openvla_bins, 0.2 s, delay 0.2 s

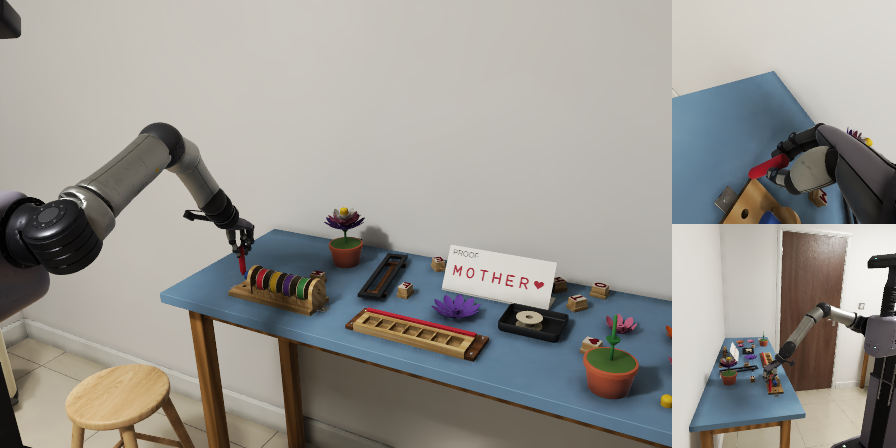R -245 72 1691, 5 93 36, 52 -33 79, 8, tips 12 30 104, 20 52 105, 5 50 105, -8 36 48. Base. Camera 740, -5 -93 -35

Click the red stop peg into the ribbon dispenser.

130 133 122 128 128 128 0 128 128 128 128 128 128 128 128 128 128 128 128 128 128 128
